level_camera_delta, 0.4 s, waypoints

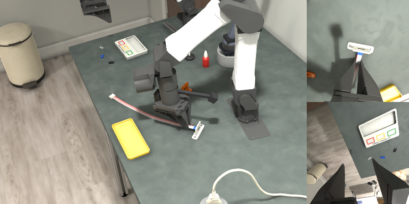R -256 834 1476, 0 100 3, 25 2 -97, 75. L 20 931 936, 6 100 -4, -45 0 -89, 11. Camera 950, -6 66 75, 100 9 0

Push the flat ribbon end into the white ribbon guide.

L516497492501500501497
